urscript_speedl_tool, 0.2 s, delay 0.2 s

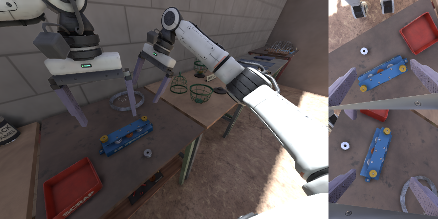R -86 225 425, -44 89 -9, -73 -30 62, 128. L -162 216 247, 0 100 0, -94 0 -33, 128. Base. Camera 1307, 0 61 79, 100 0 0

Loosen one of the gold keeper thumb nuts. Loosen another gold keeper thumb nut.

speedl(in_tool([-0.018, -0.007, 0.033, 0.24, -0.46, 0.72]), a=5) # right
rq_move(0) # right
speedl(in_tool([0.000, 0.000, 0.000, 0.00, 0.00, 0.00]), a=5) # left
rq_move(0) # left
set_base([0.000, 0.000, 0.00])
